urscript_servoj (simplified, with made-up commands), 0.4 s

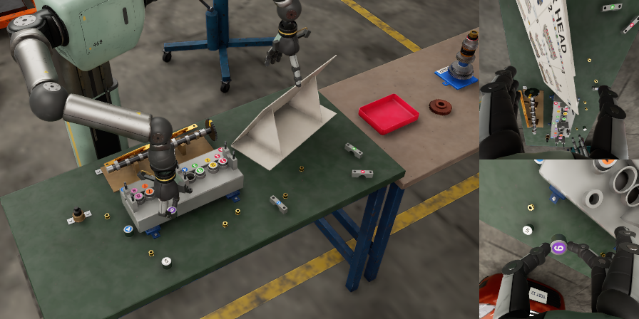R joints 95 27 -112 76 -71 9 25, 627 -190 151, 1 2 -100, -42 91 1, 24, tips 0 -22 145, 23 89 139, 0 19 146, -23 86 142. L joints 134 46 -139 93 -73 27 -66, 564 391 322, 1 0 -100, 97 -24 1, 126, tips 0 76 145, 23 -74 147, 0 -74 147, -23 -74 147. Torso joints 857. Base. Camera 1505 -797 1438, -49 50 -72, 72 70 0
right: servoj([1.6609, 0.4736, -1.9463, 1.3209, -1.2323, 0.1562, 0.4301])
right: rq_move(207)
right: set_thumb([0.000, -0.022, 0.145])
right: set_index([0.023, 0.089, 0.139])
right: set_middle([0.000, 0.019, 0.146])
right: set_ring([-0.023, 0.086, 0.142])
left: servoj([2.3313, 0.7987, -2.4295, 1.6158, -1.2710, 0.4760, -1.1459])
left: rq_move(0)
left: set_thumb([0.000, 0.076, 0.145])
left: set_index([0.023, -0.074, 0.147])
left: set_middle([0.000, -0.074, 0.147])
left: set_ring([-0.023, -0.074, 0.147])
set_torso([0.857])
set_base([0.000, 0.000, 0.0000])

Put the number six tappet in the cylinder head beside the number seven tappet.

right: servoj([1.7788, 0.5190, -1.9977, 1.7384, -1.1953, 0.1231, 0.0574])
right: rq_move(236)
right: set_thumb([0.000, -0.010, 0.140])
right: set_index([0.023, 0.079, 0.145])
right: set_middle([0.000, 0.001, 0.139])
right: set_ring([-0.023, 0.088, 0.140])
left: servoj([2.3313, 0.7960, -2.4294, 1.6124, -1.2724, 0.4787, -1.1468])
set_torso([0.855])
set_base([0.000, 0.000, -0.0005])
